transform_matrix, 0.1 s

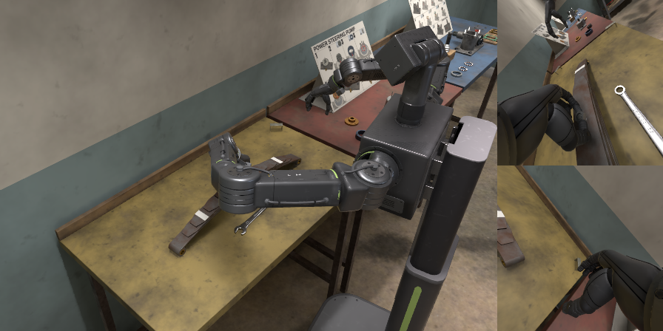R 433 -327 162, 0 0 -100, 99 10 0, 58, tips 12 4 105, 18 75 105, 4 74 105, -10 75 102, -23 76 91. L 496 105 105, 0 2 -100, -10 99 2, 5, tips 15 -26 90, 16 -51 92, 5 -38 53, -9 -35 47, -18 -35 43. Base. Camera -122 1065 1038, 42 -67 -61, -85 -53 1
right matrix: -0.102 0.995 0.002 0.433 0.995 0.102 0.001 -0.327 0.001 0.002 -1.000 0.162; gripper: 0.058; thumb: 0.012 0.004 0.105; index: 0.018 0.075 0.105; middle: 0.004 0.074 0.105; ring: -0.010 0.075 0.102; little: -0.023 0.076 0.091
left matrix: -0.995 -0.102 0.002 0.496 -0.102 0.995 0.022 0.105 -0.004 0.022 -1.000 0.105; gripper: 0.005; thumb: 0.015 -0.026 0.090; index: 0.016 -0.051 0.092; middle: 0.005 -0.038 0.053; ring: -0.009 -0.035 0.047; little: -0.018 -0.035 0.043
base: 0.000 0.000 0.000

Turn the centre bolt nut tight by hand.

right matrix: -0.102 0.995 0.002 0.433 0.995 0.102 0.000 -0.327 0.000 0.002 -1.000 0.162; thumb: 0.013 0.004 0.105; little: -0.023 0.077 0.092
left matrix: -0.908 0.419 -0.003 0.493 0.419 0.908 0.003 0.104 0.004 0.001 -1.000 0.105; gripper: 0.000; thumb: 0.015 -0.030 0.088; index: 0.016 -0.045 0.090; middle: 0.005 -0.037 0.053; ring: -0.009 -0.036 0.047
base: 0.000 0.000 0.001
